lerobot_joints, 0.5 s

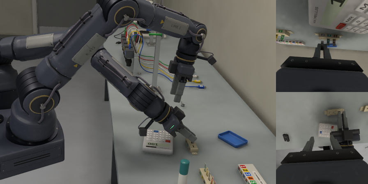R joints 10 32 5 75 -19 79 30, 508 -306 162, -13 7 -99, -50 -87 0, 55. L joints -49 91 26 46 -98 44 -98, 503 -411 53, 68 -38 -62, 49 87 0, 9. Torso joints 473. Base. Camera -318 -1181 663, 56 73 -39, 81 -58 7
{"right_j1.pos": 9.9, "right_j2.pos": 32.3, "right_j3.pos": 5.0, "right_j4.pos": 75.2, "right_j5.pos": -19.4, "right_j6.pos": 79.2, "right_j7.pos": 30.3, "right_grip.pos": 50, "left_j1.pos": -49.3, "left_j2.pos": 90.8, "left_j3.pos": 25.6, "left_j4.pos": 45.6, "left_j5.pos": -97.6, "left_j6.pos": 43.6, "left_j7.pos": -98.4, "left_grip.pos": 8, "t1.pos": 472.6, "forward.pos": 0.0, "left.pos": 0.0, "turn_left.pos": 0.0}

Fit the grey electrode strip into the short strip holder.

{"right_j1.pos": 9.9, "right_j2.pos": 32.3, "right_j3.pos": 5.0, "right_j4.pos": 75.2, "right_j5.pos": -19.4, "right_j6.pos": 79.2, "right_j7.pos": 30.3, "right_grip.pos": 50, "left_j1.pos": -49.2, "left_j2.pos": 91.7, "left_j3.pos": 25.9, "left_j4.pos": 45.1, "left_j5.pos": -98.6, "left_j6.pos": 44.0, "left_j7.pos": -97.6, "left_grip.pos": 6, "t1.pos": 472.7, "forward.pos": 0.0, "left.pos": 0.0, "turn_left.pos": 0.0}
